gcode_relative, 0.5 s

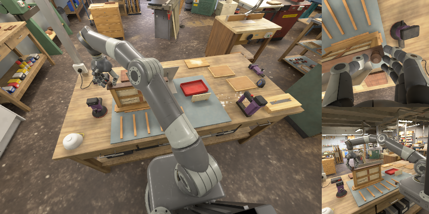R 683 365 299, 0 0 -100, 33 94 0, 39, tips 0 -32 176, 30 29 178, 0 31 178, -30 29 178. Base. Head -11 53. Camera 13 143 846, 59 -11 -80, -19 -98 0

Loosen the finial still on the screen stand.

G91 G1 X-1.4 Y1.6 Z0.6 A-0.1 B-0.1 C-52.7 S39.1
